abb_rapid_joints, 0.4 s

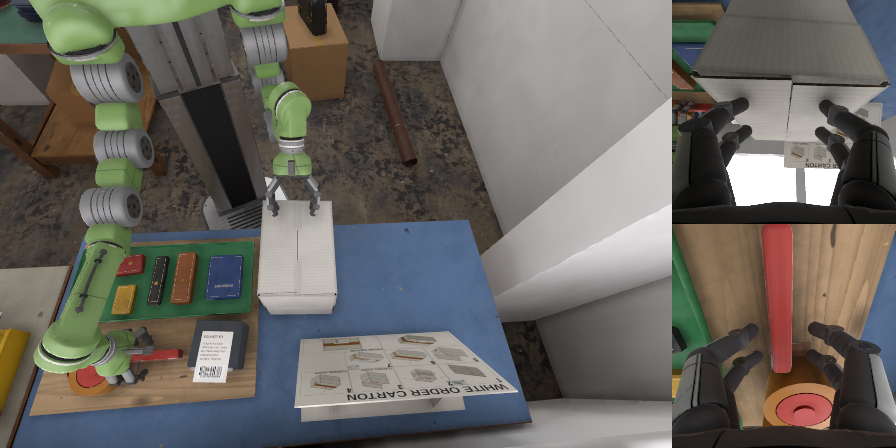R joints 20 46 29 26 45 -127 48, 643 -407 839, 0 0 -100, 92 -39 0, 54, tips 18 -35 146, 18 35 146, -18 35 147, -18 -35 146. L joints -9 -20 81 87 70 -147 -39, 513 87 1019, 54 -25 -80, 41 91 -1, 78, tips 18 47 147, 18 -47 147, -18 -48 147, -18 48 147. Torso joints 603. Base. Camera 917 -41 1713, -40 26 -88, 46 89 5
T_ROB_R: MoveAbsJ [20.3,46.5,28.9,26.3,45.0,-127.1,47.8], vmax, fine, tool0;
T_ROB_R: g_MoveTo 54.4;
T_ROB_R: Set_thumb [18.2,-35.5,146.3];
T_ROB_R: Set_index [18.4,34.9,146.2];
T_ROB_R: Set_middle [-18.4,35.2,146.7];
T_ROB_R: Set_ring [-18.4,-34.8,146.2];
T_ROB_L: MoveAbsJ [-8.8,-19.7,80.9,86.8,69.7,-146.8,-39.2], vmax, fine, tool0;
T_ROB_L: g_MoveTo 77.9;
T_ROB_L: Set_thumb [17.9,46.7,147.0];
T_ROB_L: Set_index [18.4,-47.2,146.5];
T_ROB_L: Set_middle [-18.4,-47.5,146.6];
T_ROB_L: Set_ring [-18.4,47.7,146.8];
Set_torso [602.6];
Set_base [0.0,0.0,0.0];

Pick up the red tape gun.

T_ROB_R: MoveAbsJ [20.3,46.8,28.6,26.1,45.0,-127.1,47.8], vmax, fine, tool0;
T_ROB_R: g_MoveTo 40.8;
T_ROB_R: Set_thumb [18.2,-27.9,146.3];
T_ROB_R: Set_index [18.4,27.9,146.2];
T_ROB_R: Set_middle [-18.4,27.1,146.8];
T_ROB_R: Set_ring [-18.4,-29.2,146.2];
T_ROB_L: MoveAbsJ [-9.0,-19.5,79.1,87.6,68.5,-146.1,-40.2], vmax, fine, tool0;
T_ROB_L: g_MoveTo 82.8;
T_ROB_L: Set_thumb [20.1,49.9,146.9];
T_ROB_L: Set_index [18.4,-49.1,147.6];
T_ROB_L: Set_middle [-18.4,-47.9,146.6];
T_ROB_L: Set_ring [-18.4,48.1,146.7];
Set_base [0.0,0.2,0.0];
